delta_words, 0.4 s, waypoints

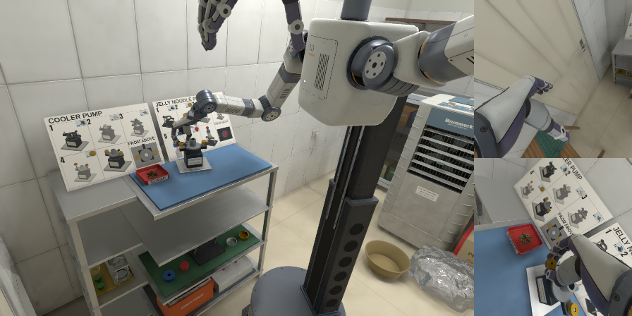R -205 514 1083, 0 100 1, -95 0 32, 18, tips 15 31 124, 24 64 125, 6 63 124, -10 43 56, -22 42 51. L 24 30 377, 0 100 0, 98 0 22, 96, tips 15 12 123, 21 -106 124, 4 -106 125, -13 -107 122, -28 -104 102. Camera 676, 3 47 88, 100 -6 0

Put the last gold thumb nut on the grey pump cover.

R left 10 up 13 away 43 ccw 16 close 15t501517495i499491498m500492497r500500500l501499500 L right 0 tipaway 0
